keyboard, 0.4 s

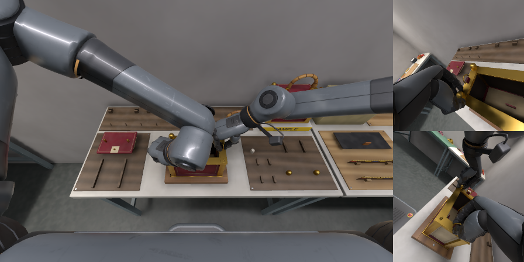R 88 480 272, -1 100 0, -100 -1 0, 0, tips 16 37 123, 24 55 125, 6 52 123, -14 42 57. L -87 477 226, 0 100 0, 82 0 -57, 17, tips 16 -31 123, 25 -66 125, 6 -62 123, -14 -42 56. Base. Head 0 55. Camera 1405, 0 82 57, 100 0 0

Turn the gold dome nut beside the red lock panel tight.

L> a1 q31 z7 thumb 0 3 0 index 0 -1 -1 middle 0 -3 0 ring 0 1 4
